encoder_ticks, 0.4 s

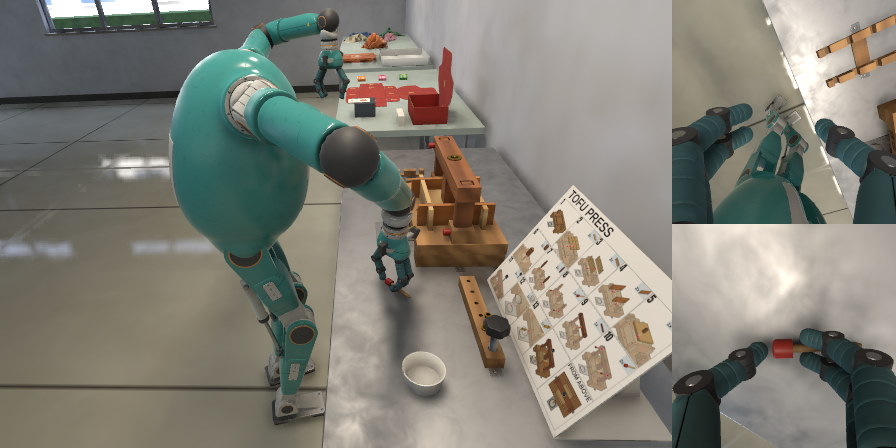R joints 49 89 -81 124 71 -51 115, 269 -354 759, -3 9 -100, 43 -90 -10, 28, tips 0 -23 145, 12 22 147, -12 22 147. L joints 55 96 -26 129 -71 99 8, 310 330 1068, 1 0 -100, 71 -70 0, 56, tips 0 37 146, 12 -36 147, -12 -36 146. Torso joints 483. Base. Camera -41 -1134 1418, 19 84 -51, 97 -25 -5
2602,3060,1122,3453,2860,1472,3360,28,0,-23,145,12,22,147,-12,22,147,2679,3137,1755,3514,1242,3173,2142,56,0,37,146,12,-36,147,-12,-36,146,483,0,0,2048

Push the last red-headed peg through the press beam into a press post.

2602,3060,1122,3453,2860,1472,3359,14,0,-16,145,12,15,147,-12,14,147,2679,3137,1755,3514,1242,3173,2142,56,0,38,146,12,-36,147,-12,-36,146,483,0,0,2048
